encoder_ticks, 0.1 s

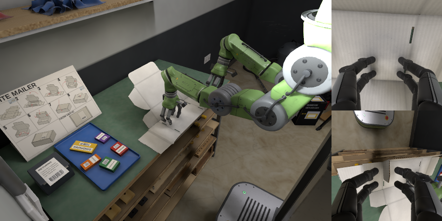R joints 3 -26 71 69 73 -137 -34, 468 -131 124, 11 35 -93, -3 94 35, 35, tips 18 -25 146, 18 25 147, -18 25 147, -18 -28 146. L joints -13 18 42 30 35 -110 -41, 589 77 18, 1 0 -100, 0 100 0, 50, tips 19 33 147, 18 -33 147, -18 -33 147, -18 33 147. Torso joints 748. Base. Camera 92 735 727, 49 -61 -62, -79 -61 -4
2087,1749,2855,2833,2883,492,1656,35,18,-25,146,18,25,147,-18,25,147,-18,-28,146,1897,2257,2525,2391,2451,802,1578,50,19,33,147,18,-33,147,-18,-33,147,-18,33,147,748,0,0,2048

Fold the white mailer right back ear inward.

2209,1885,2786,2726,2998,520,1504,35,18,-25,146,18,25,147,-18,25,147,-18,-26,146,1896,2260,2509,2387,2444,816,1571,58,18,33,147,18,-41,148,-18,-33,147,-18,35,148,747,0,0,2048
